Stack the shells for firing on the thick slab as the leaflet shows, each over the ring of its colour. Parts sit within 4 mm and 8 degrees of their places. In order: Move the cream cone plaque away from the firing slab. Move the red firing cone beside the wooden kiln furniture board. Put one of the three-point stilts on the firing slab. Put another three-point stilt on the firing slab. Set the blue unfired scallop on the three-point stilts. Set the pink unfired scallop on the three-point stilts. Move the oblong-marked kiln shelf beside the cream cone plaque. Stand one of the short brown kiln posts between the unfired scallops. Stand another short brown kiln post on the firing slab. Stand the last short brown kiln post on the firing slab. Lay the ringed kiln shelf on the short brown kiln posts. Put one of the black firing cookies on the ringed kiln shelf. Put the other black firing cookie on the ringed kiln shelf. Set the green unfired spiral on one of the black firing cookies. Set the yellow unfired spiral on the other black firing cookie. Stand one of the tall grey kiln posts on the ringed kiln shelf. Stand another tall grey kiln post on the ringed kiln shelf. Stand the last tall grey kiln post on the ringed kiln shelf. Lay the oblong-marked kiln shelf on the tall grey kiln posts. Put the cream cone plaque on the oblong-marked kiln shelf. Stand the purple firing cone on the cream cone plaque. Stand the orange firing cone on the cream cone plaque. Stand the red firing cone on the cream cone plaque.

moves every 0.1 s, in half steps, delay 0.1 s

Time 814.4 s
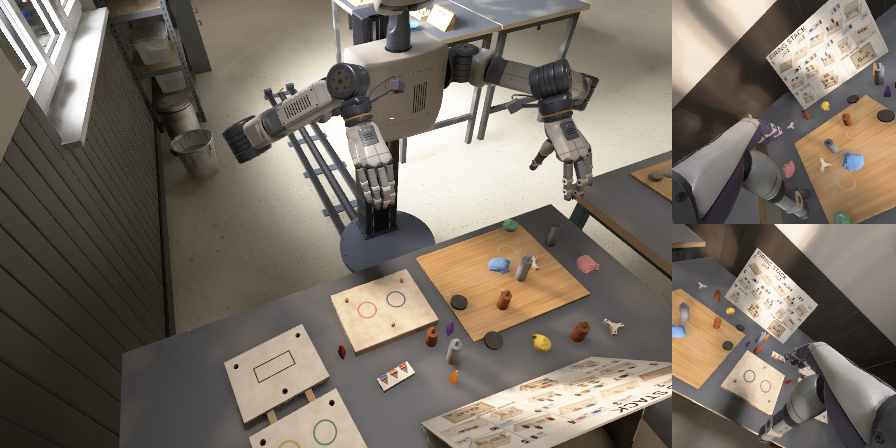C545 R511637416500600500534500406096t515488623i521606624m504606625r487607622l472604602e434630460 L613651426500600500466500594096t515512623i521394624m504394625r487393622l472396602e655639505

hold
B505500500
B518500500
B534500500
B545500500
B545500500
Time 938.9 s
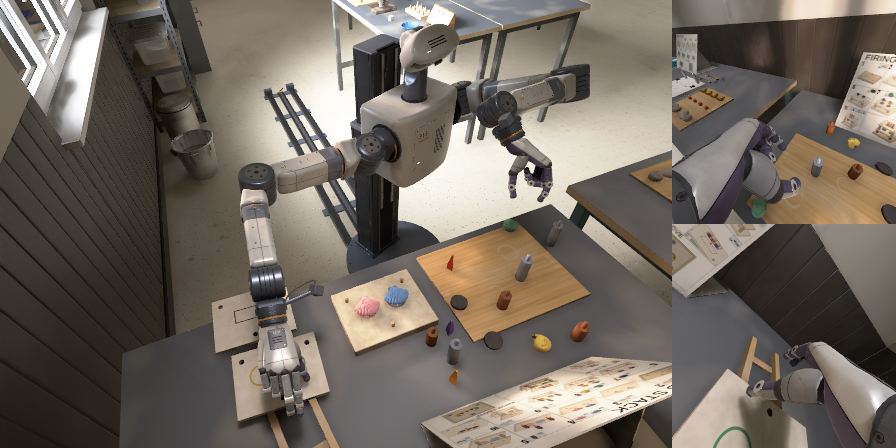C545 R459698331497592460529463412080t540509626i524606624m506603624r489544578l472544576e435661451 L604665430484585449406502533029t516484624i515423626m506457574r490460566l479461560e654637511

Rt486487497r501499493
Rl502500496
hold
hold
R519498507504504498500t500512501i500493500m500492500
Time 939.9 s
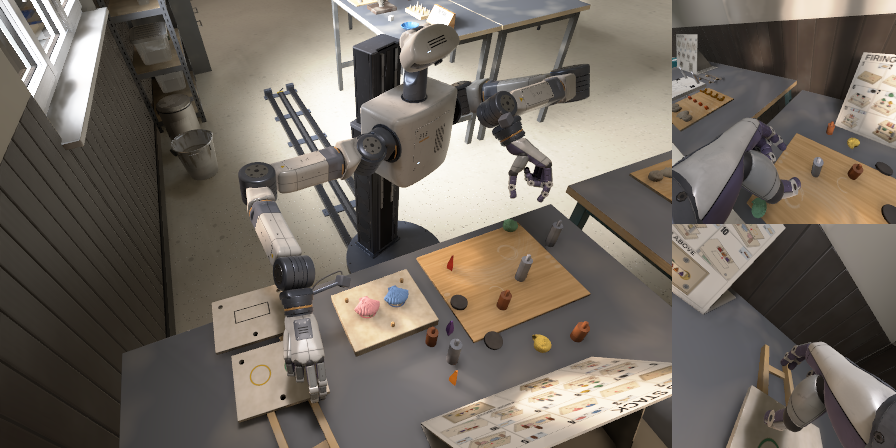C545 R474696337495594468521469407068t515507624i523589625m506591625r490541566l479539560e435659450 L604665430484585449406502533029t516484624i515423626m506457574r490460566l479461560e654637511

R607488540516518497500t500511500i500488500m500488500
R606490543516518497500t500503500i500495500m500488500
R606490543516518497500t500502500i500495500m500495500
R604490542515518495500t500502500m500496500
R604490542515518495500m500500499r500500499l500500499
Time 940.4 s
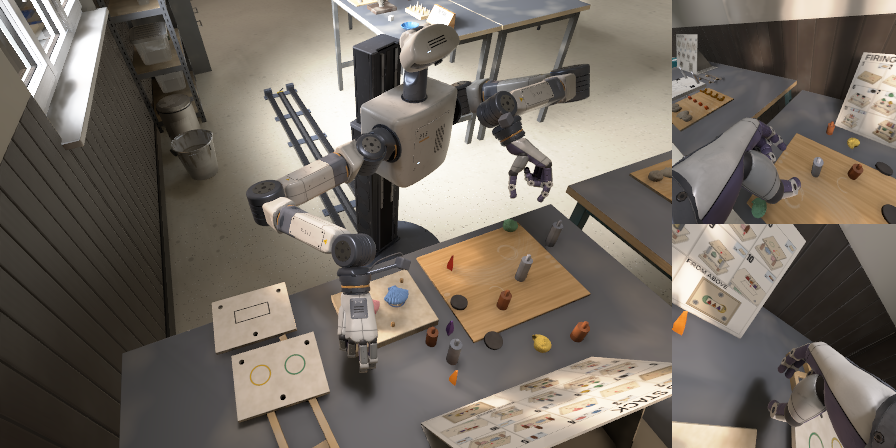C545 R501694348494598481505481402042t515518624i523575625m506575625r490541566l479539560e442666440 L604665430484585449406502533029t516484624i515423626m506457574r490460566l479461560e654637511

R606490543517518494500m500498500r500499500
R606492543517518494500t500503500i500498500m500498500
R601494541517518494500t500499500i500501500m500501501
R593500538514518493500t500499500i501500500m500499500
R582504534513516494500t500499500i500501500
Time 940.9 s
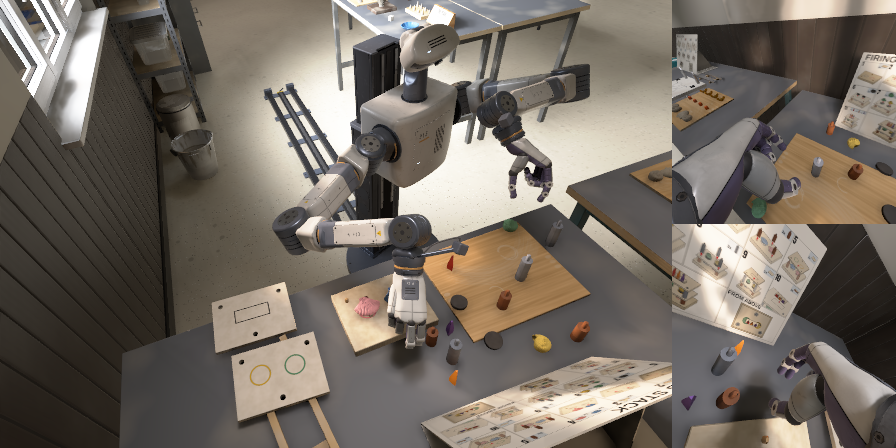C545 R527692359498600495488495401038t515521624i524573625m506574625r490540566l479539559e460676422 L604665430484585449406502533029t516484624i515423626m506457574r490460566l479461560e654637511

R561516526509510496500m500499500e547508473
R536524516e523508489
R515520508e505504497
hold
hold
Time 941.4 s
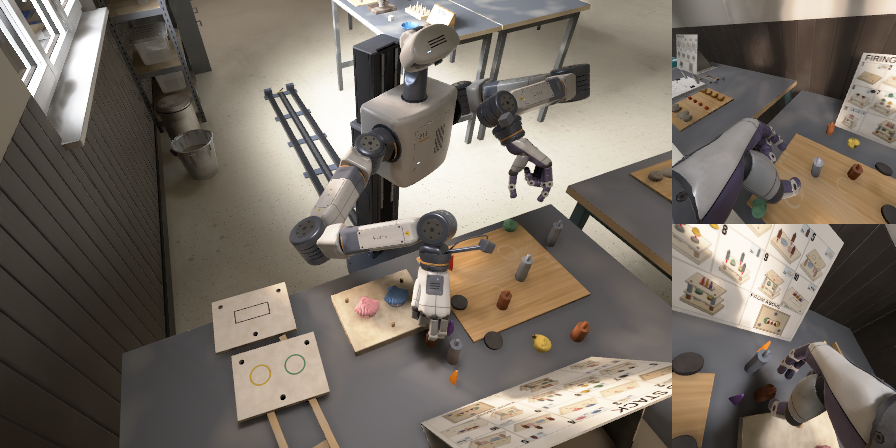C545 R539695364500600500482500402038t515520624i524574625m506573625r490540566l479539559e471679416 L604665430484585449406502533029t516484624i515423626m506457574r490460566l479461560e654637511

hold
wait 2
R500514500
R498530501
R498544501
R498548501
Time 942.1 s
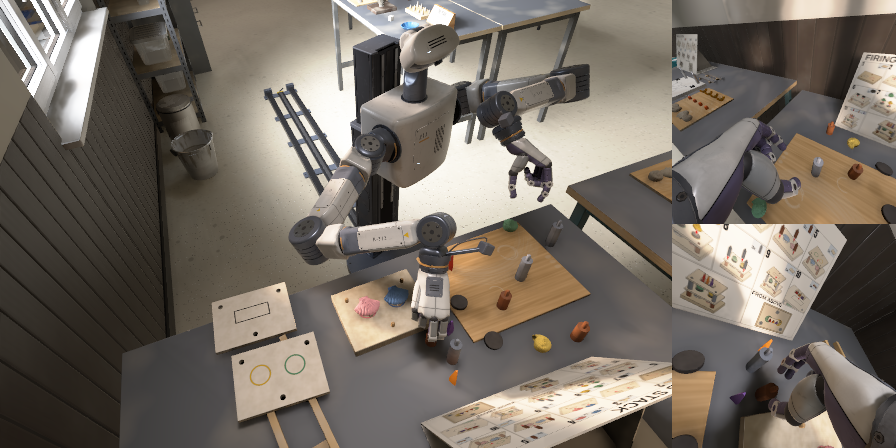C545 R539698364500600500482500402038t515520624i523574625m506573625r490540566l479539559e470679416 L604665430484585449406502533029t516484624i515423626m506457574r490460566l479461560e654637511

R500544500
R500534500
R500520500
hold
hold
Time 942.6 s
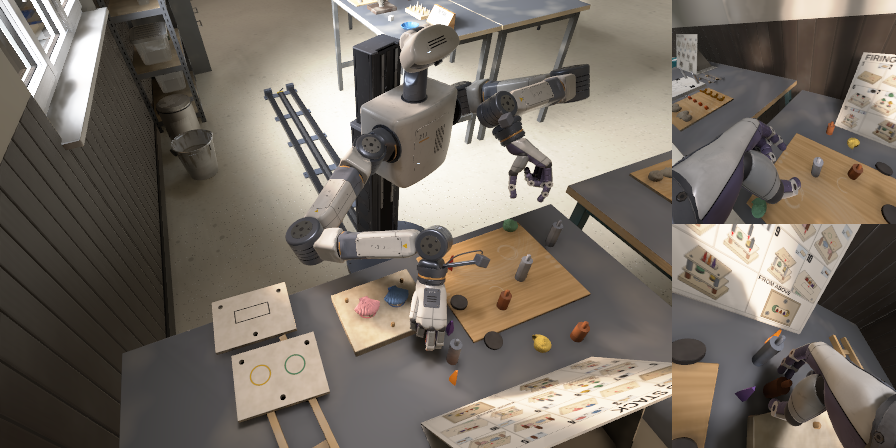C545 R538707364500600500482500402038t515520624i523574625m506573625r490540566l479539559e467681418 L604665430484585449406502533029t516484624i515423626m506457574r490460566l479461560e654637511

Rt500506500i500494500m500494500
Rt500512500i500488500m500488500
Rt500512500m500488500
Rt500503499i500499499m500498499
Rt501508497i499498499m500497498r500501498l500501499
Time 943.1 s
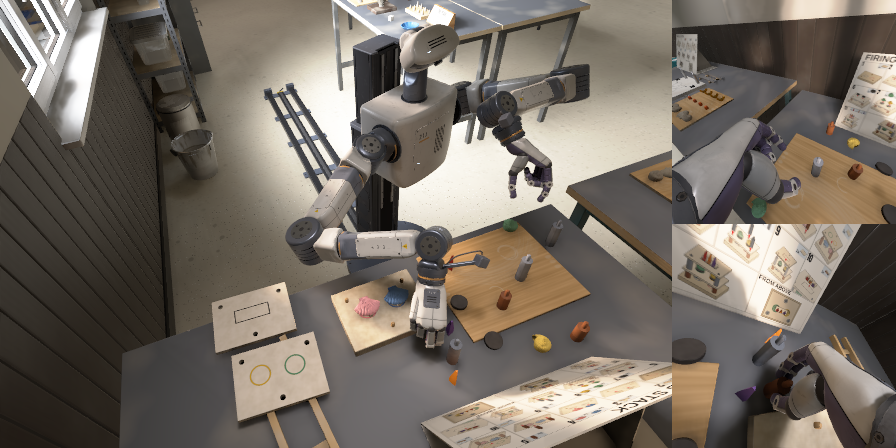C545 R538707364500600500482500402021t515528625i524564626m506564626r490540566l479539559e467681418 L604665430484585449406502533029t516484624i515423626m506457574r490460566l479461560e654637511

Rt501516495i499495498m499494497r500500497l501500497
Rt502519494i499491498m499491497l501501497
Rt501516495r500500497
Rt501517495i499490497m500490496r500500497l501501498
Rt501514496i499492498m500491497l500500498
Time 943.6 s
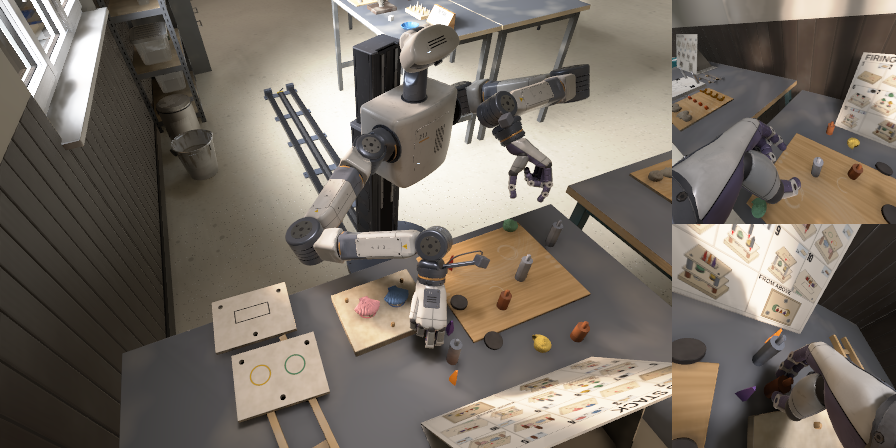C545 R538707364500600500482500402019t516531624i524565625m506565625r490540562l479540556e467681418 L604665430484585449406502533029t516484624i515423626m506457574r490460566l479461560e654637511

Rt500511497i499494498m500493497r500500497l500500498
Rl500500498
R498490501m500494498r500500497l500501498
R496472502r500501497l500501498
R486454507500494500500
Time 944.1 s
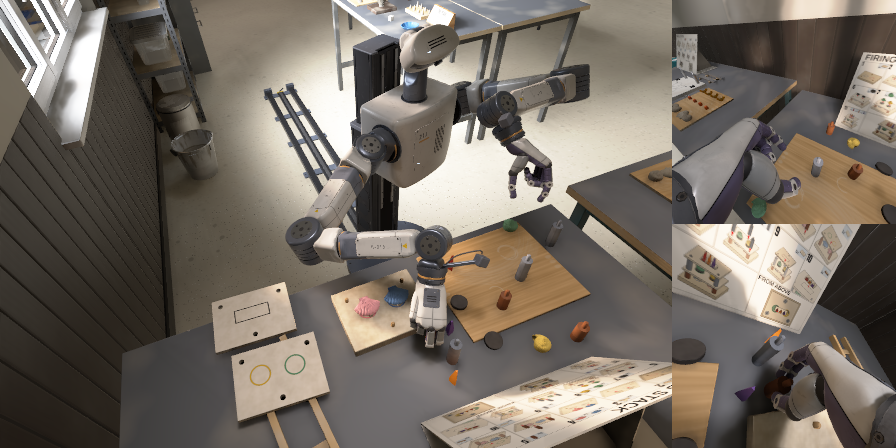C545 R538706364500600500482500402019t515530624i523564625m506564625r491540559l479540553e467681418 L604665430484585449406502533029t516484624i515423626m506457574r490460566l479461560e654637511

R470442512500482500500
R447446519500466500500r499501499l500501499
R427458528500450500500t501513496i499494498m500493497
R422472531500442500500t501515496i499493498m500492497r499502499
R431484528500442500500t501516495i499492498m500491497
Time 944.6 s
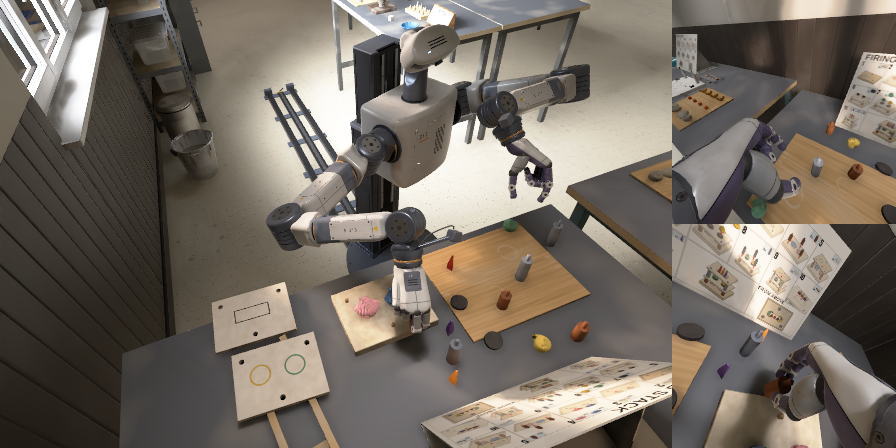C545 R526695368500600500509500400019t515530624i523564625m506564625r490541556l478542551e456674425 L604665430484585449406502533029t516484624i515423626m506457574r490460566l479461560e654637511

R448500520500456500500t501517495i499491498
R464518513501478497500m500491496
R479522508t501514496i499493498m500492497
R491514504500500500500t501511497i499494498m500493497
hold
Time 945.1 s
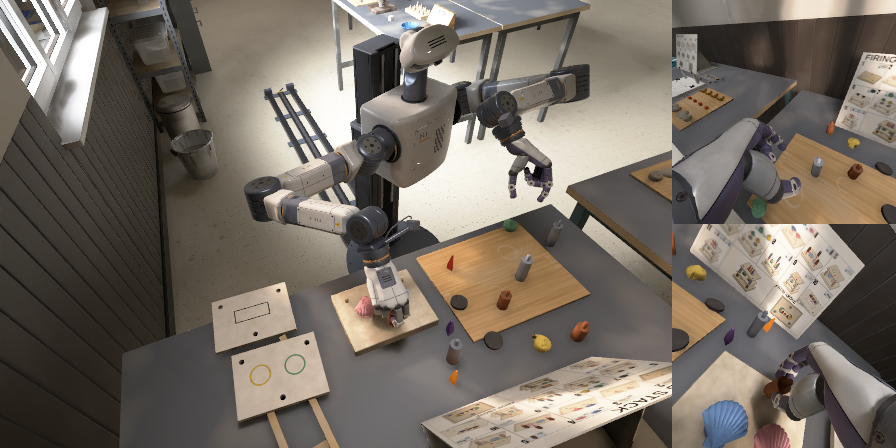C545 R516696373500600500534500406019t515530624i524564625m507564625r490543556l478542551e440664442 L604665430484585449406502533029t516484624i515423626m506457574r490460566l479461560e654637511

Rm499494498
Rt501512497i499495499
hold
R502508499499500498500
R502518499
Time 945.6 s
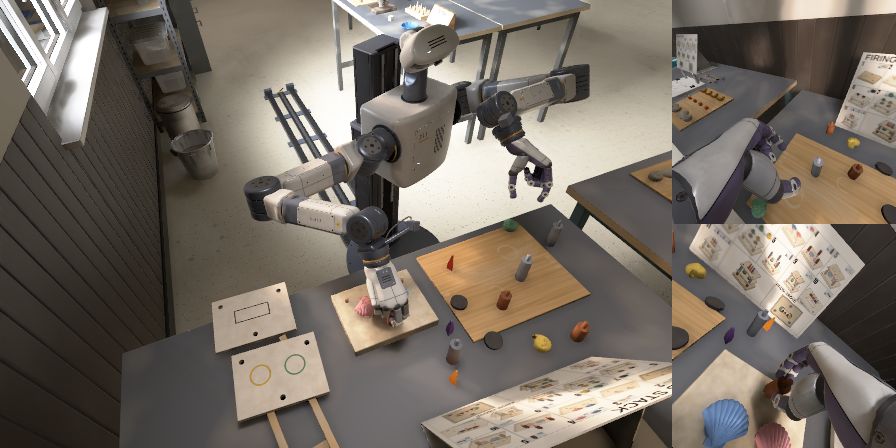C545 R516697373500600500533500406019t515530624i524564625m506564625r490543556l478542551e440664442 L604665430484585449406502533029t516484624i515423626m506457574r490460566l479461560e654637511

R501524502
R501522502
R500514500
Rt500509497i499495498m500495498
Rt500503499i500498499m500498499
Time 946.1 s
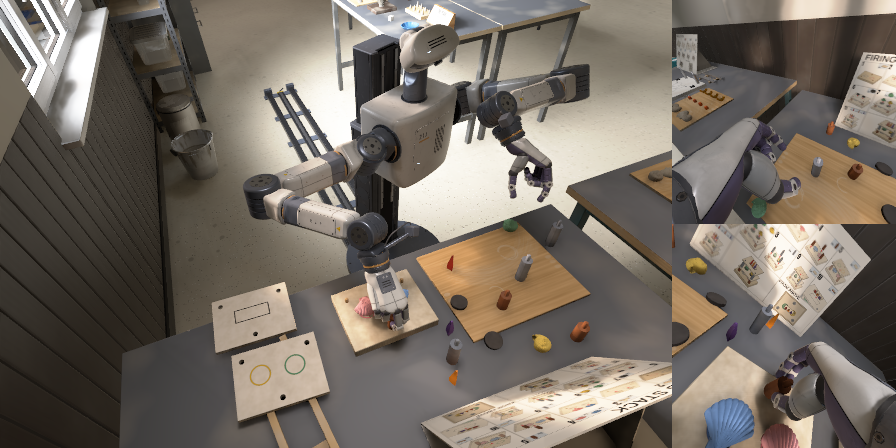C545 R516701373501600499533499406019t515530624i524564625m506564625r490543556l478542551e439663443 L604665430484585449406502533029t516484624i515423626m506457574r490460566l479461560e654637511

Rt500499500i500501500m500501500
Rt500497500i500504500m500504500
Rt500495500i500506500m500506500
Rt500493500i500508500m500507500r500500503l501498502
Ri500505500r500499504l500499503
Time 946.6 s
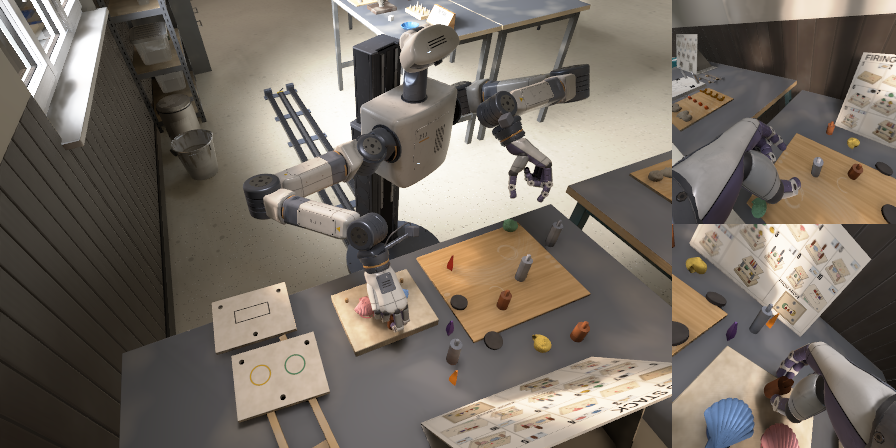C545 R516701373501600500533499406028t515526624i524568625m506569625r490543556l478542551e439663443 L604665430484585449406502533029t516484624i515423626m506457574r490460566l479461560e654637511

Rt500497500m500502500r500498507l501498506
Rr500499504l500499504
Rr500501504
Rr500500502l500500502
Rm501500500r500500502
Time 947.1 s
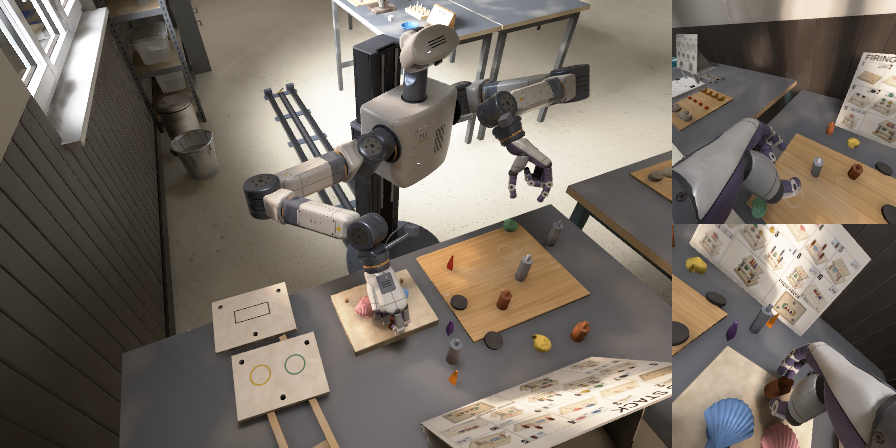C545 R516701373501600500533499406036t515522624i524572625m506572625r490542563l478539557e439663443 L604665430484585449406502533029t516484624i515423626m506457574r490460566l479461560e654637511

hold
Rr500499501l501500501
R503490501t500499500i500501500m500501500r500499501
R507472501l500500501
R527456505500502500500r500500501l500500501
R558450510500504500500
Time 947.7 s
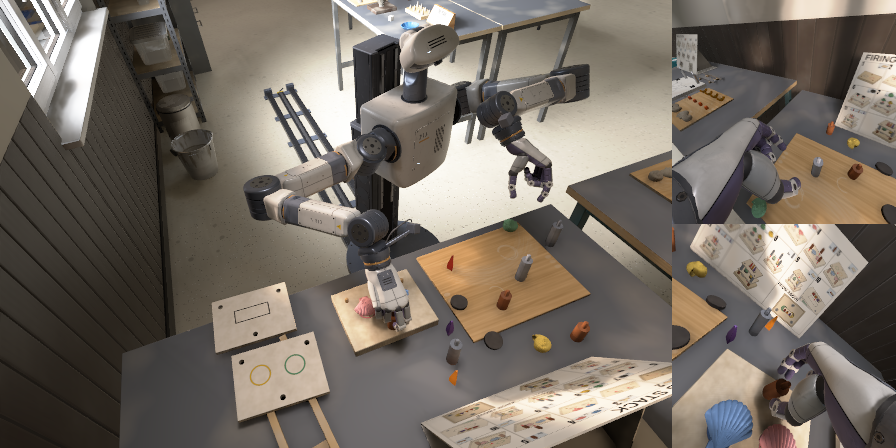C545 R517698373501600499533499406037t515521624i524573625m506573625r490540565l479539559e440663442 L604665430484585449406502533029t516484624i515423626m506457574r490460566l479461560e654637511

R586458514500508500500
R605474517500512500500e591552406
R613486519500514500500e606550410
R617492522501514502500
R617496522501512502500
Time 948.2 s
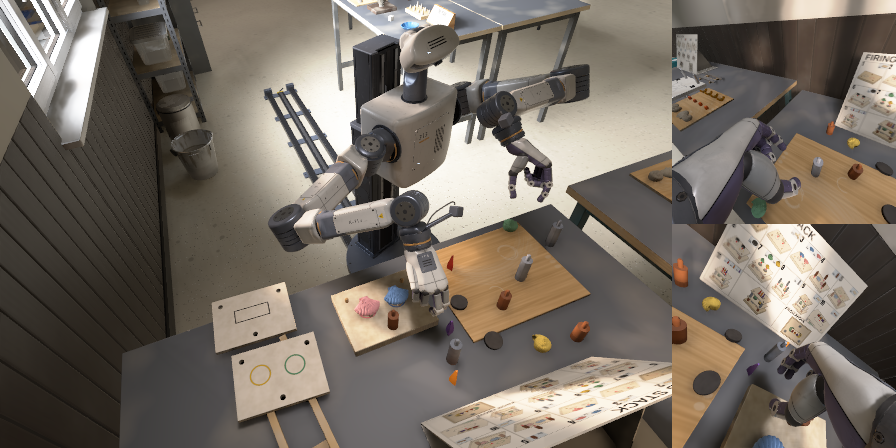C545 R541690377501600499525499403037t515521624i524573625m506573625r490541566l478539560e457674424 L604665430484585449406502533029t516484624i515423626m506457574r490460566l479461560e654637511

R616496520501512502500
R616494520500512500500
R614496521500512500500e613486464
R612500522500512500500e603460474
R607504520500514500500e591446481
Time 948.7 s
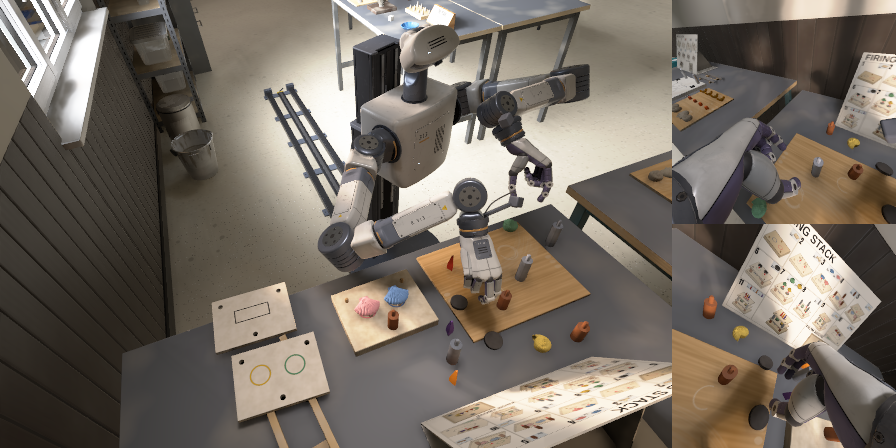C545 R570689382500600500514500401037t515521624i524573625m506573625r490541566l478539560e489679409 L604665430484585449406502533029t516484624i515423626m506457574r490460566l479461560e654637511

R588514518500510500500e574454487
R558522510e546474494
R529522504e519496498
R509514500e506504499
hold
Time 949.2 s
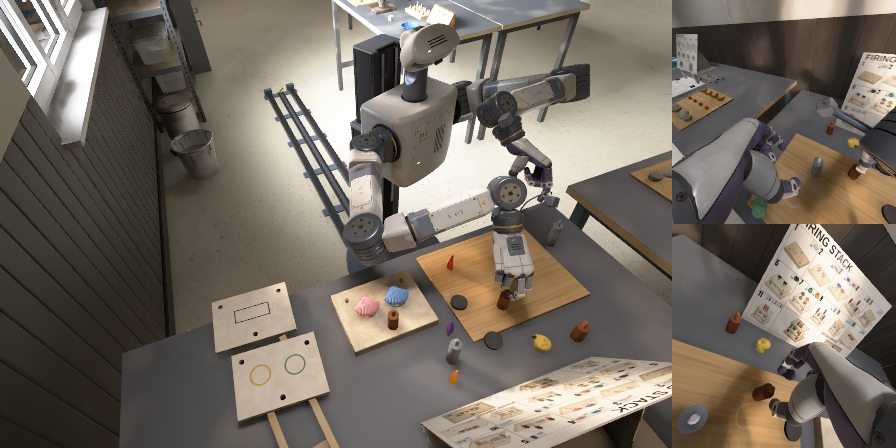C545 R586693385500600500508500400037t515521624i524573625m506573625r490541566l478539560e504670406 L604665430484585449406502533029t516484624i515423626m506457574r490460566l479461560e654637511

hold
hold
R498514501
R498530501
R498544501500502500500
R500548500
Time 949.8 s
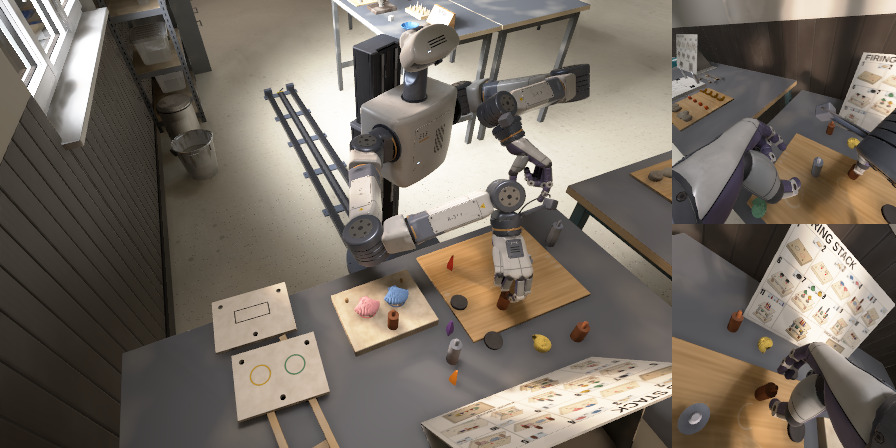C545 R586696385500600500509500400037t515521624i524573625m506573625r490541566l478539560e504672406 L604665430484585449406502533029t516484624i515423626m506457574r490460566l479461560e654637511

R500546500
R500536500
R500522500
hold
hold
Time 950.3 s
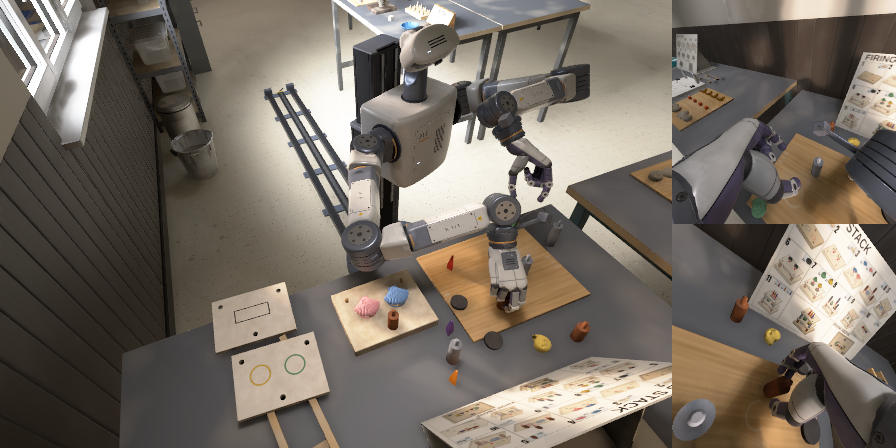C545 R586705385500600500508500400037t515521624i524573625m506573625r490541566l478539560e502676407 L604665430484585449406502533029t516484624i515423626m506457574r490460566l479461560e654637511

Rt500505500i500495500m500494500
Rt500512500i500489500m500488500
Rm500488500
Rt500506500i500494500m500495500
Rt501500500i500501500
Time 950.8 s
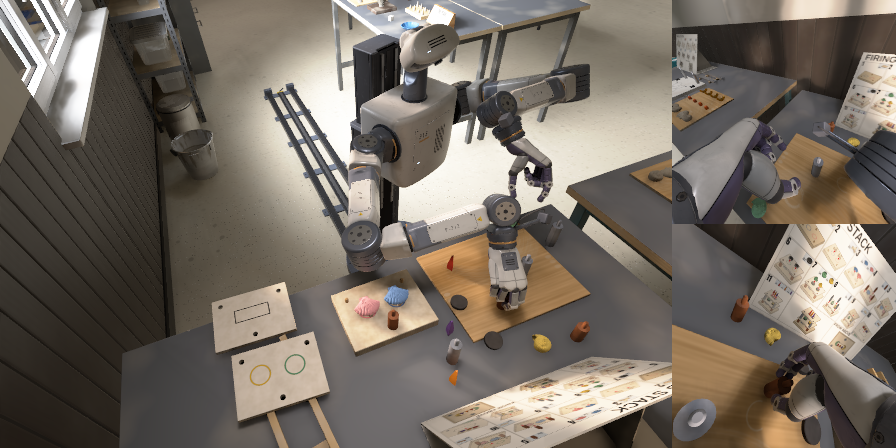C545 R586705385500600500508500400021t515528624i524565625m507564626r490541566l478539560e502677407 L604665430484585449406502533029t516484624i515423626m506457574r490460566l479461560e654637511

Rt501508498i499498499m500496498r500500499l500500499
Rt502515495i499494498m499492496r500500497l501500497
Rt502520493i499491497m499490495
Rr500500497
Rt501518494i499490497m500490496r500500497l501500498
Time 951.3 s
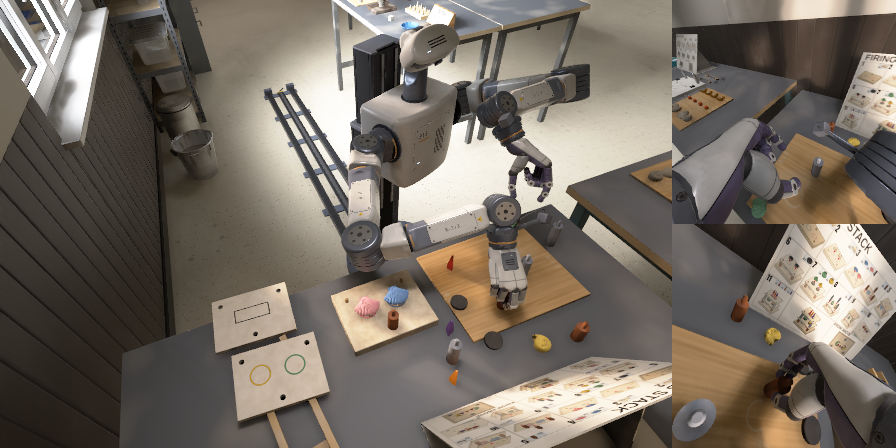C545 R586706385500600500508500400019t516530624i524564625m506563625r490540564l479539557e502677407 L604665430484585449406502533029t516484624i515423626m506457574r490460566l479461560e654637511

Rt500515496i499492498m500491497l501500498
Rt500512497i499494499m500493498r500500497l500500498
Rr500500497l500500498
Rl500500498
R500490500r500501497l500501498
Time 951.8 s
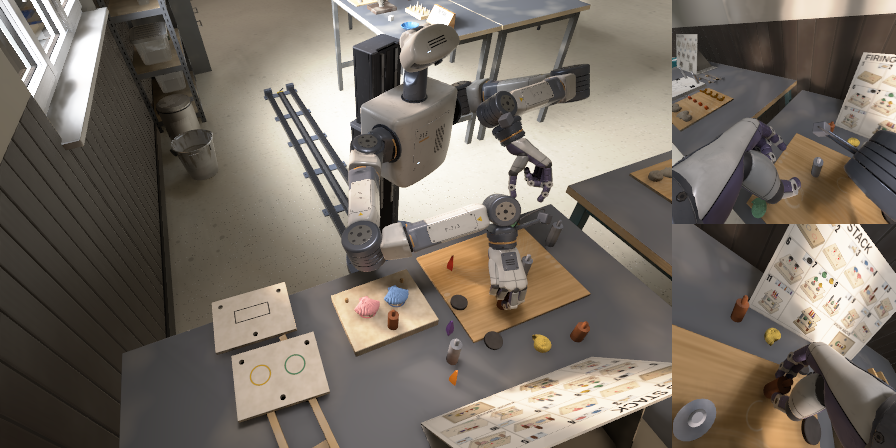C545 R586705385500600500508500400019t515530624i524564625m506563625r490540560l479540554e502677407 L604665430484585449406502533029t516484624i515423626m506457574r490460566l479461560e654637511

R500476500
R500454500e504476498
R500432500r500501499l500501499e510462498
R500416500e513460498
R500412500e513450500
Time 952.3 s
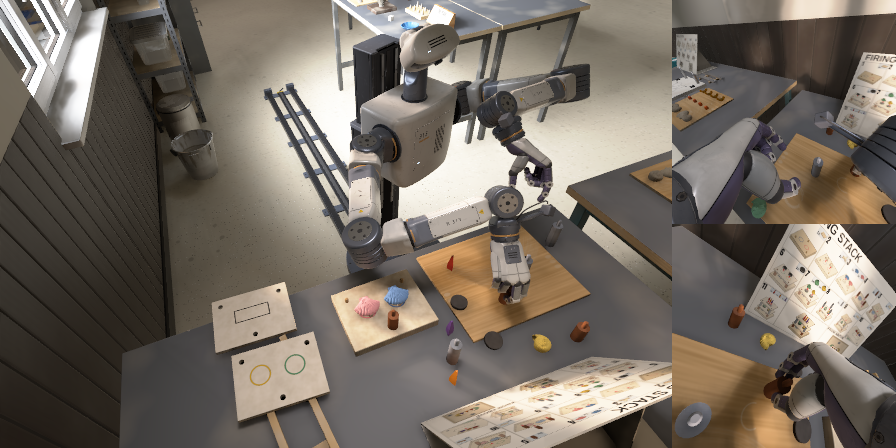C545 R586697385500600500508500400019t515530624i524564625m506563626r490541557l478541552e503672406 L604665430484585449406502533029t516484624i515423626m506457574r490460566l479461560e654637511

R500426500t500515496i499493498m500492497r499501499l500501499e504440503
R498444501t500517494i498492497m500491496e500444504
R498466501t501519494i498491497m500490496e495460504
R500484500
Rr500501500
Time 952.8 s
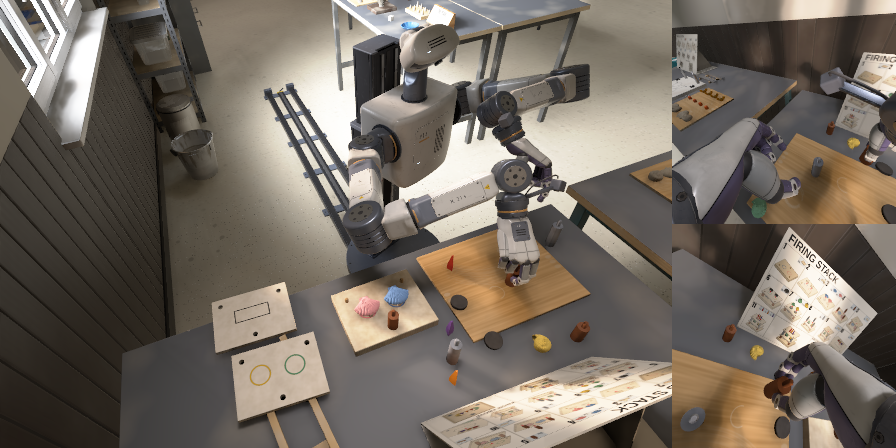C545 R586681385500600500508500400018t514530624i524563625m506563625r490542556l478542551e505660407 L604665430484585449406502533029t516484624i515423626m506457574r490460566l479461560e654637511

hold
hold
B500500498
B500500491
B500500481
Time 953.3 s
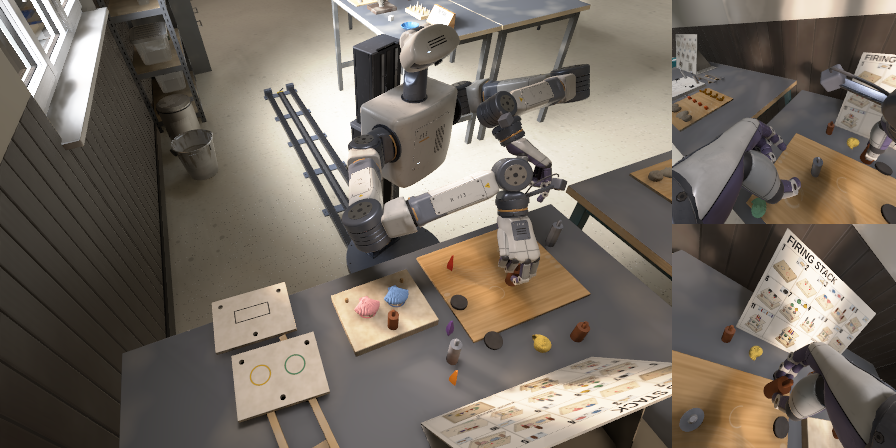C545 R585680385500600500507500400018t514530624i524563625m506563625r490543556l478542551e505659407 L604665430484585449406502534029t516484624i515423626m506457574r490460566l479461560e654637511

B500500471
B500500461
B499500452
B499500445
B499501437
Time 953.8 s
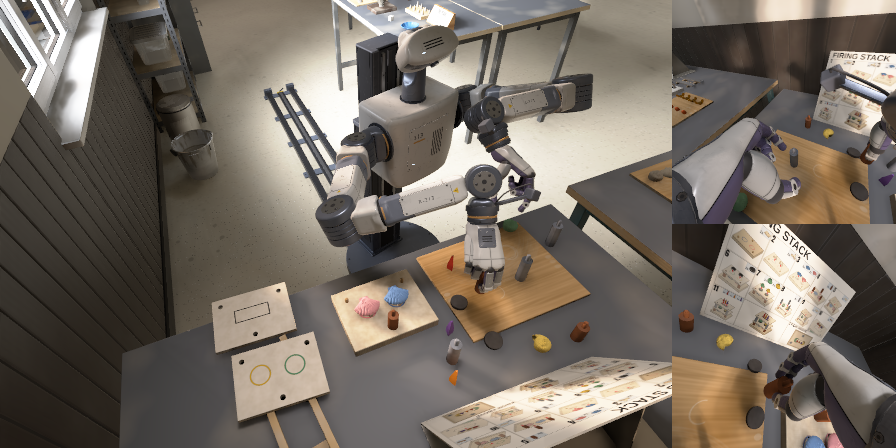C545 R564680380500600500494500400018t514530624i524563625m506563625r490543556l478542551e489659412 L588665422477585452411502546029t516484624i515423626m506457574r490460566l479461560e649637498

B500501430
R500500500 B500500426
B499499423
B499500420
B499501418
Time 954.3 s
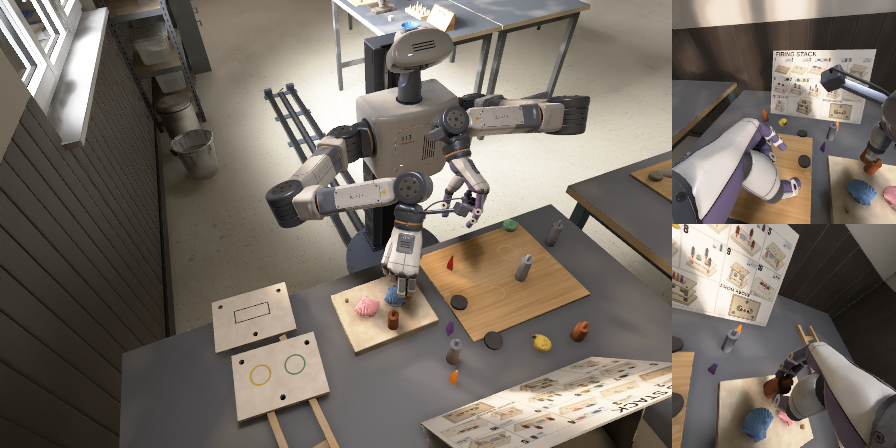C545 R520681380500600500467500405018t514530624i524563625m506563625r490543556l478542551e458659430 L555665414465585460427502568029t516484624i515423626m506457574r490460566l479461560e635637472

B499500417
B499499420
B499500421
B499500424
B500500429
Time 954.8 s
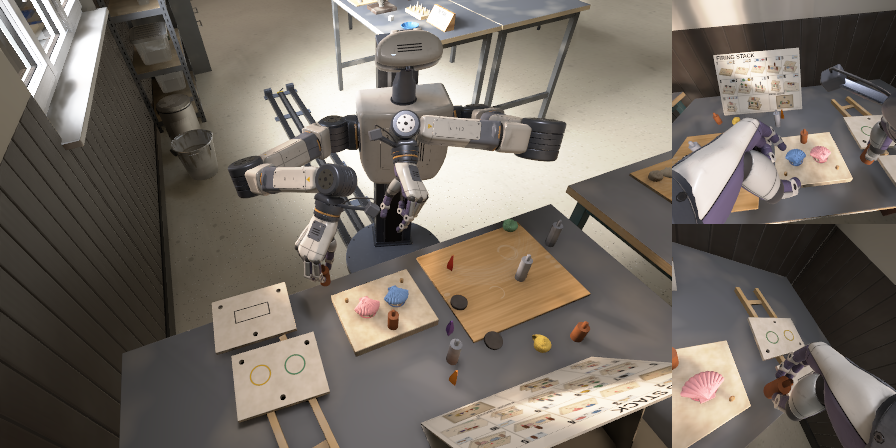C545 R473681394500600500441500419018t514530624i524563625m506563625r490543556l478542551e428659461 L516665417455585472450502586029t516484624i515423626m506457574r490460566l479461560e610637448

B500500435
B500500442
B499499451
B500499460
B500500469
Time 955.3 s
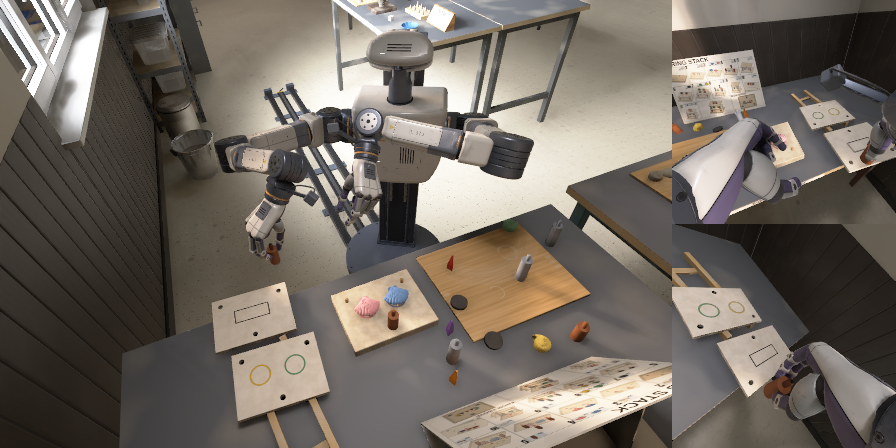C545 R443680413500600500425500434018t514530624i524563625m506563625r490543556l478542551e413659489 L490665425450585482470502595029t516484624i515423626m506457574r490460566l479461560e586637435

B500501478
B500500489
hold
hold
hold
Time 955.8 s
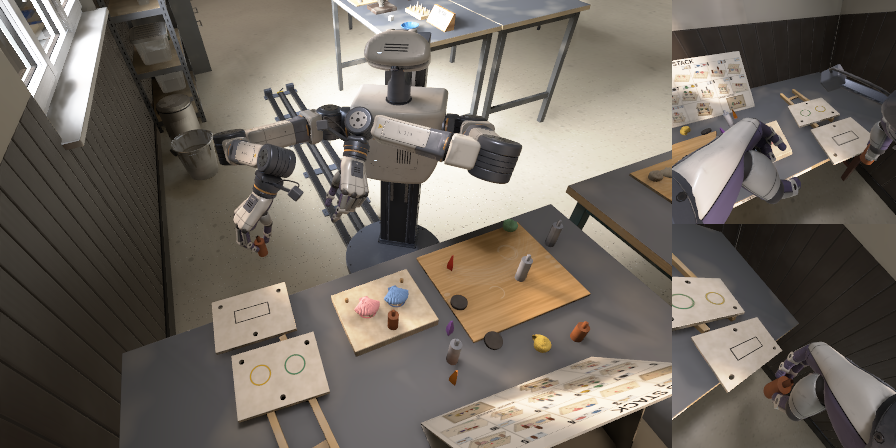C545 R436680418500600500421500438018t514530624i524563625m506563625r490543556l478542551e409659498 L484665428449585485475502597029t516484624i515423626m506457574r490460566l479461560e579637432

hold
hold
hold
L500480500
L500456500
L500424500e507442528
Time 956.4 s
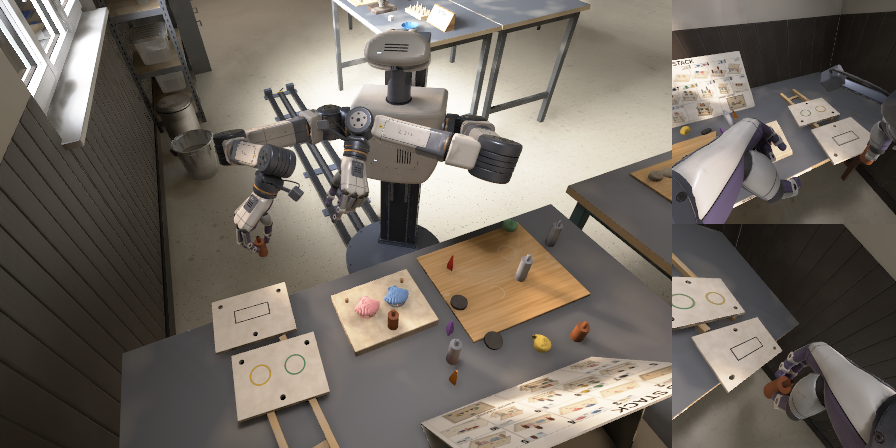C545 R436680418500600500421500438018t514530624i524563625m506563625r490543556l478542551e409659498 L484664428449585485475502597029t516484624i515423626m506457574r490460566l479461560e579637432

L500404500e508430536
L501386502e503434539
R502500499500498500500 L499384503e499438540
R514504493500490500500 L499382498e499432549
R533506485500480500500 L500382500e494440549
